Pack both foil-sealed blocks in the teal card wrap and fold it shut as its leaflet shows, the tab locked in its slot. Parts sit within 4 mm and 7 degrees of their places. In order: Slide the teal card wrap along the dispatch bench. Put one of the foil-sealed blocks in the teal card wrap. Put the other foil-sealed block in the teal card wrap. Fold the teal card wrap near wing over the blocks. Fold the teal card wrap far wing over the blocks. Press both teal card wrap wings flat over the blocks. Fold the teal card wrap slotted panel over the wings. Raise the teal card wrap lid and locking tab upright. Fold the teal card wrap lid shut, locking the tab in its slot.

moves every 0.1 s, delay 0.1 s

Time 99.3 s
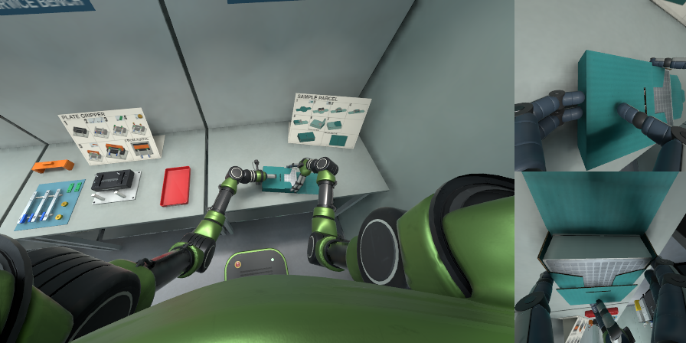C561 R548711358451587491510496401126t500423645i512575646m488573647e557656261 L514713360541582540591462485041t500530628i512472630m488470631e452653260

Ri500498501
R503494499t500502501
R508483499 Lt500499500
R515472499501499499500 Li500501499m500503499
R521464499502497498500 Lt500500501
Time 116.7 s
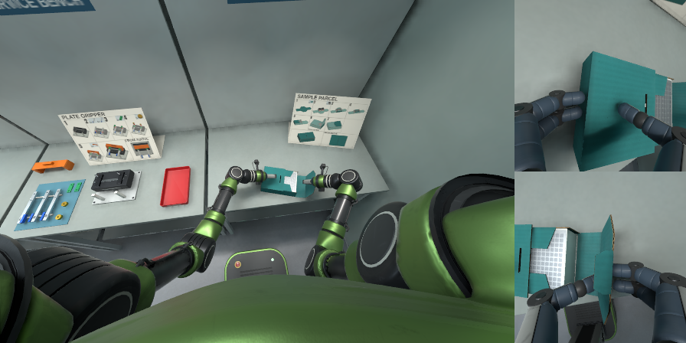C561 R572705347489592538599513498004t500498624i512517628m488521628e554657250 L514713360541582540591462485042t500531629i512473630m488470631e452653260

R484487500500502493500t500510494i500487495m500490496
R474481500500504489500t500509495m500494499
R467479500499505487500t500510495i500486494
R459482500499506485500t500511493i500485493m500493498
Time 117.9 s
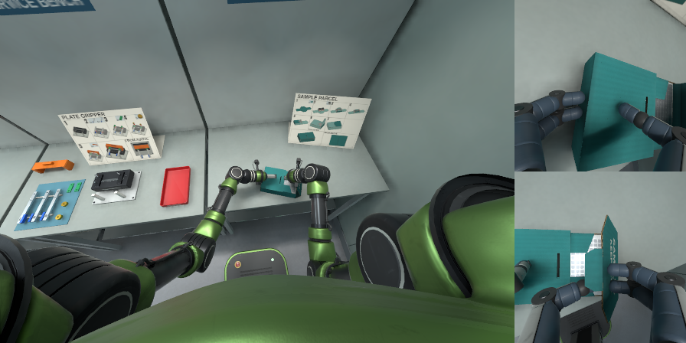C561 R550697348519592535598485487003t500498627i512518630m488518628e554656241 L514713360541582540591462485043t500531629i512473630m488470631e452653260

Rt500478501i500512500m500513502
Rt500477503i500516506m500519510
Rt500478502i500511502m500519510
Ri500505501m500512508
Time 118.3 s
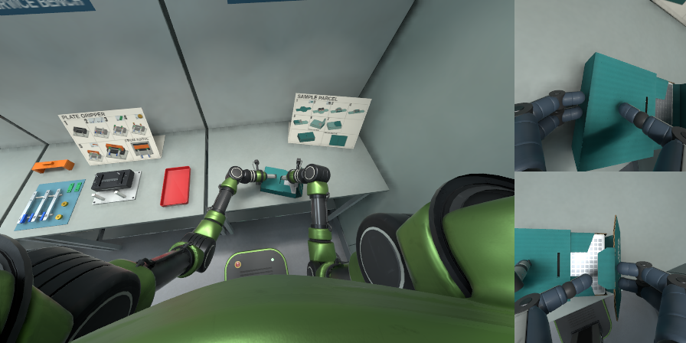C561 R550697348519592535598485487037t500478628i512532634m488534634e554656241 L514713360541582540591462485043t500532629i512473630m488470631e452653260

R502500499500499501500t500494501i500501499m500501500
R511500499501498504500t500497501m500494496
R522500498501497508500m500492493
R533497497501495512500m500492494
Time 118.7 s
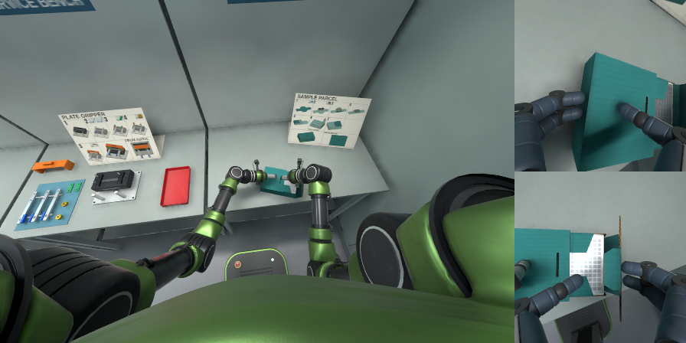C561 R552697348516592536598487488049t500469629i512534633m488536635e554656241 L514713360541582540591462485043t500532629i512473630m488470631e452653260

R539493497501494514500
R540483500502495516500i500499499
R539476503502497516500i500497498
R543480510502502514500i500496498
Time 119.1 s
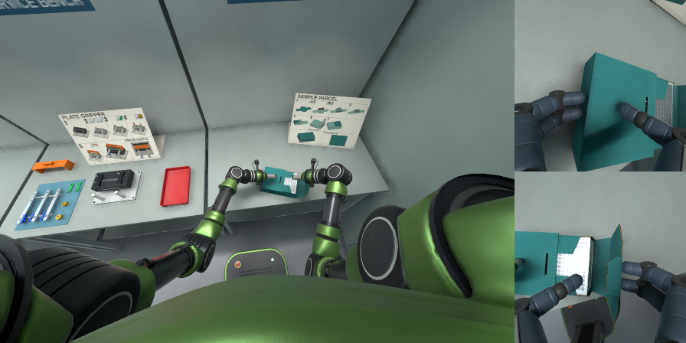C561 R563694348499593538600504493046t500469630i512534632m488530631e553656244 L514713360541582540591462485043t500532629i512473630m488470631e452653260

R549489517502507512500
R553498522502511511500
R553502523502513510500
R544504517501511507500
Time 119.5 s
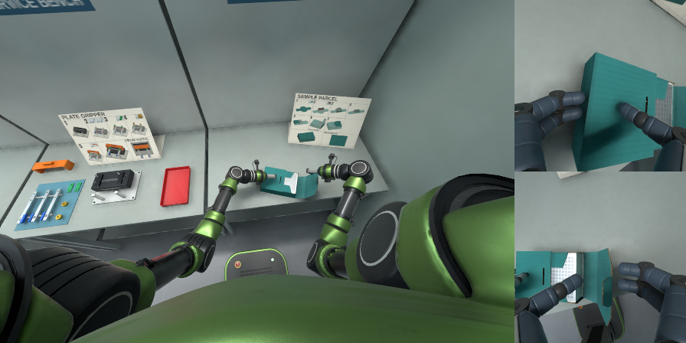C561 R580691355488590541597520485044t500469630i512530631m488530631e559656257 L514713360541582540591462485043t500532629i512473630m488470631e452653260

R532505510500508503500
R518503504
hold
hold
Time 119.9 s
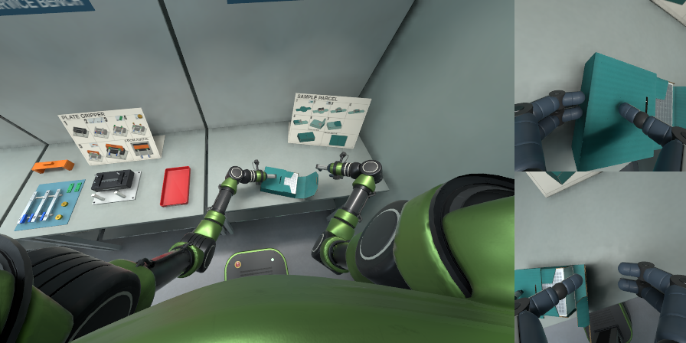C561 R588692357487590541595523479044t500469630i512530631m488530631e562656260 L513713360541582540591462485043t500532629i512473630m488470631e451653260

hold
hold
R505503487500505499500
R510508474500509498500
R515517460501513499500
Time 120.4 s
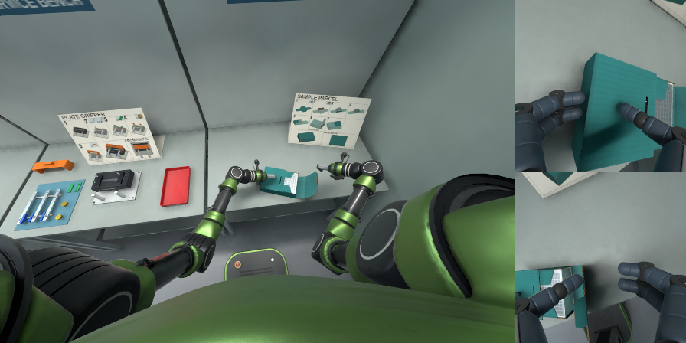C561 R590693355490590542594522475044t500469630i512530631m488530631e560656258 L514713360541582540591462485043t500532629i512473630m488470631e451653260

R514526457502512502500
R506535469505507508500
R493539486507500514500
R479536500509494518500
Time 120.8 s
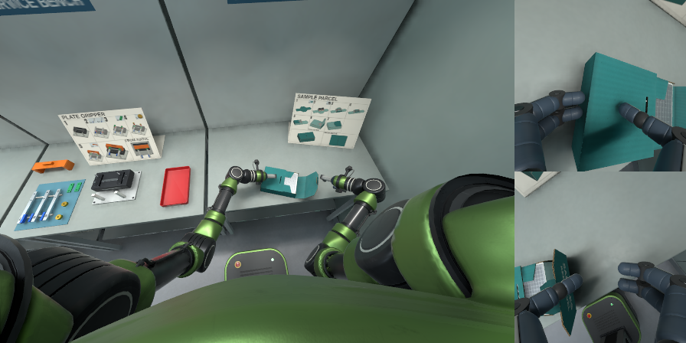C561 R593703345488588546590529467044t500469630i512530631m488530631e555657251 L514713361541582540591462485043t500532629i512473630m488470631e452653260

R467529508510492520500
R458523511510491519500
R452519512510492518500
R450514512509493516500
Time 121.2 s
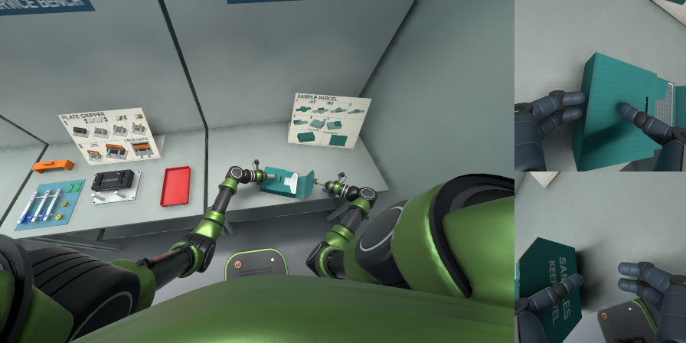C561 R580711348466578553584551480044t500469630i512530631m488530631e557657253 L513713360541582540591462485043t500532629i512473630m488470631e451653260

R450509512507494513500
R453504511505496509500
R457501509
R463497507
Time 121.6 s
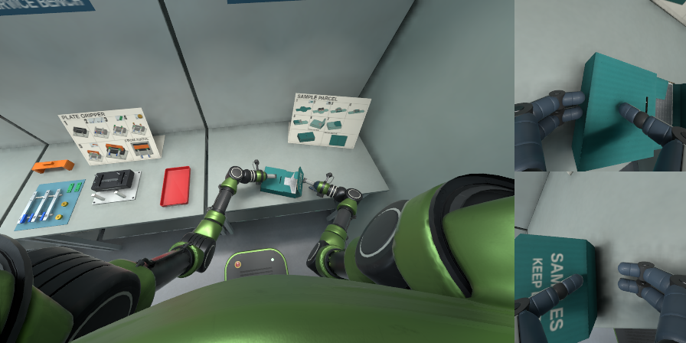C561 R565713352454569556578561488044t500469629i512530631m488530631e556657253 L513713360541582540591462485043t500532629i512473630m488470631e451653260

R468495504500500500500
R472493500498501497500
R475492495497503494500
R481493496496504492500
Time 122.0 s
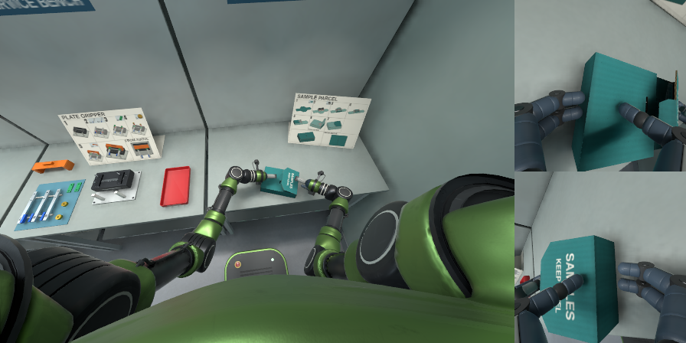C561 R555712353456571555579560486043t500470629i512530631m488530631e553657248 L514713360541582540591462485043t500532629i512473630m488470631e451653260

R488493499496504491500t500499501
R493494504496504492500
R495495505497503492500
R497496505t500499500
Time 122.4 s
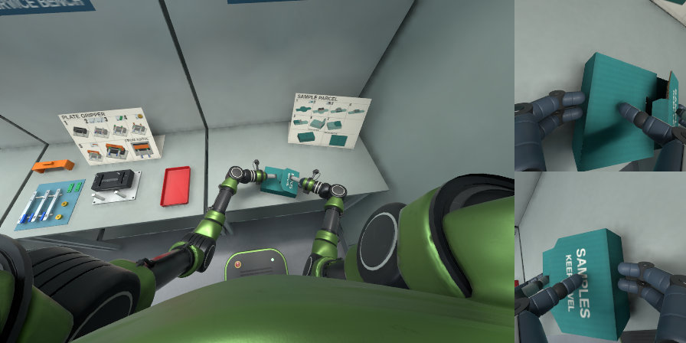C561 R553710353464577553583552480044t500469630i512530631m488530631e551656244 L514713360541582540591462485043t500532629i512473630m488470631e452653260

R498498502499501497500
hold
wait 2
R499500499500501499500 L498500500
R499501499499501498500 L497500500
